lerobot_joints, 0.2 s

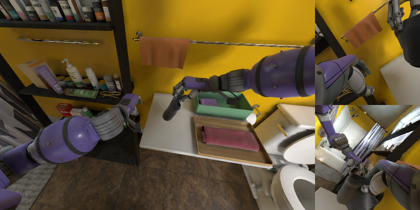R joints 141 32 -142 89 35 42 58, 537 -17 228, 5 54 -84, 8 84 54, 6, tips 20 35 125, 25 56 127, 7 55 125, -11 43 56. L joints 53 52 -47 134 -4 -72 66, 513 168 161, 48 0 -88, -88 0 -48, 36, tips 15 -21 124, 23 -73 126, 6 -73 125, -10 -40 66. Torso joints 410. Base. Head 9 45. Camera 174 13 533, 70 11 -70, 16 -99 0
{"right_j1.pos": 140.7, "right_j2.pos": 31.8, "right_j3.pos": -142.1, "right_j4.pos": 88.8, "right_j5.pos": 35.0, "right_j6.pos": 42.1, "right_j7.pos": 57.8, "right_grip.pos": 6, "right_thumb_x.pos": 19.6, "right_thumb_y.pos": 34.8, "right_thumb_z.pos": 124.7, "right_index_x.pos": 24.8, "right_index_y.pos": 56.0, "right_index_z.pos": 126.6, "right_middle_x.pos": 6.9, "right_middle_y.pos": 54.8, "right_middle_z.pos": 125.4, "right_ring_x.pos": -10.8, "right_ring_y.pos": 42.8, "right_ring_z.pos": 55.5, "left_j1.pos": 53.4, "left_j2.pos": 52.1, "left_j3.pos": -46.7, "left_j4.pos": 134.1, "left_j5.pos": -3.5, "left_j6.pos": -72.0, "left_j7.pos": 66.1, "left_grip.pos": 38, "left_thumb_x.pos": 14.8, "left_thumb_y.pos": -21.4, "left_thumb_z.pos": 124.2, "left_index_x.pos": 23.5, "left_index_y.pos": -72.6, "left_index_z.pos": 125.8, "left_middle_x.pos": 6.2, "left_middle_y.pos": -72.6, "left_middle_z.pos": 125.5, "left_ring_x.pos": -9.8, "left_ring_y.pos": -40.0, "left_ring_z.pos": 66.1, "t1.pos": 409.8, "forward.pos": 0.0, "left.pos": 0.0, "turn_left.pos": 0.0, "pan.pos": 9.2, "tilt.pos": 44.6}

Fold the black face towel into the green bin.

{"right_j1.pos": 139.2, "right_j2.pos": 30.5, "right_j3.pos": -141.3, "right_j4.pos": 84.7, "right_j5.pos": 32.1, "right_j6.pos": 47.1, "right_j7.pos": 59.9, "right_grip.pos": 0, "right_thumb_x.pos": 17.3, "right_thumb_y.pos": 55.1, "right_thumb_z.pos": 117.4, "right_index_x.pos": 21.5, "right_index_y.pos": 42.9, "right_index_z.pos": 121.5, "right_middle_x.pos": 5.7, "right_middle_y.pos": 45.7, "right_middle_z.pos": 120.6, "right_ring_x.pos": -10.8, "right_ring_y.pos": 42.8, "right_ring_z.pos": 55.4, "left_j1.pos": 53.3, "left_j2.pos": 52.1, "left_j3.pos": -46.7, "left_j4.pos": 134.0, "left_j5.pos": -3.6, "left_j6.pos": -71.9, "left_j7.pos": 66.2, "left_grip.pos": 38, "left_thumb_x.pos": 15.0, "left_thumb_y.pos": -21.6, "left_thumb_z.pos": 125.0, "left_index_x.pos": 23.5, "left_index_y.pos": -72.7, "left_index_z.pos": 125.8, "left_middle_x.pos": 6.7, "left_middle_y.pos": -72.1, "left_middle_z.pos": 125.5, "left_ring_x.pos": -9.9, "left_ring_y.pos": -40.7, "left_ring_z.pos": 65.5, "t1.pos": 410.4, "forward.pos": 0.0, "left.pos": -0.2, "turn_left.pos": 0.0, "pan.pos": 9.3, "tilt.pos": 44.6}
